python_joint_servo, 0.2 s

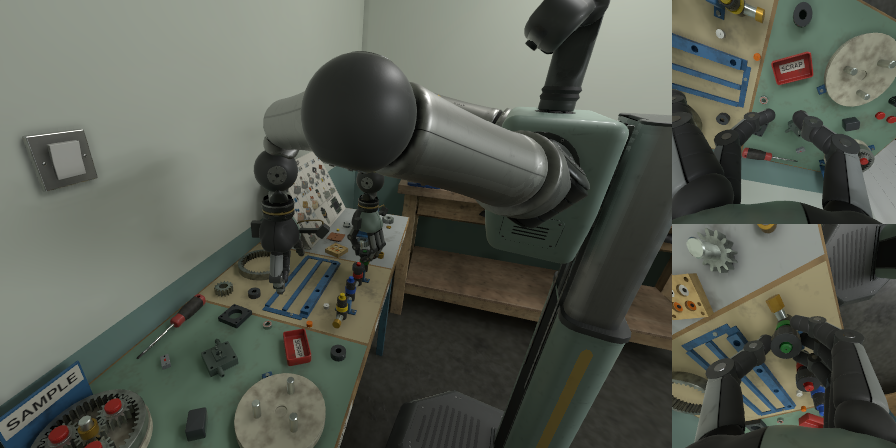R joints 105 8 -113 108 -66 7 19, 436 6 73, 1 0 -100, -98 18 -1, 28, tips 0 -21 144, 23 16 145, 0 25 147, -23 16 144. L joints 128 60 -128 113 -79 15 74, 469 361 172, -1 0 -100, -43 90 1, 20, tips 0 19 145, 23 -102 129, 0 -18 147, -23 -102 129. Torso joints 723. Base. Camera 120 790 553, 43 -80 -42, -88 -48 3
right.servo_j([1.826, 0.143, -1.972, 1.883, -1.155, 0.118, 0.330])
right.gripper.move(0.028)
right.move_thumb(0.000, -0.021, 0.144)
right.move_index(0.023, 0.016, 0.145)
right.move_middle(0.000, 0.025, 0.147)
right.move_ring(-0.023, 0.016, 0.144)
left.servo_j([2.242, 1.039, -2.238, 1.979, -1.386, 0.268, 1.294])
left.gripper.move(0.020)
left.move_thumb(0.000, 0.019, 0.145)
left.move_index(0.023, -0.102, 0.129)
left.move_middle(0.000, -0.018, 0.147)
left.move_ring(-0.023, -0.102, 0.129)
torso.move(0.723)
base.move(0.000, 0.000, 0.000)

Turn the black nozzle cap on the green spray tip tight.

right.servo_j([1.787, 0.153, -1.927, 1.875, -1.211, 0.101, 0.777])
right.gripper.move(0.013)
right.move_thumb(0.000, -0.010, 0.141)
right.move_index(0.023, 0.015, 0.145)
right.move_middle(0.000, 0.013, 0.144)
right.move_ring(-0.023, 0.015, 0.144)
left.servo_j([2.242, 1.040, -2.238, 1.981, -1.386, 0.266, 1.294])
left.move_thumb(0.000, 0.020, 0.145)
left.move_index(0.023, -0.103, 0.130)
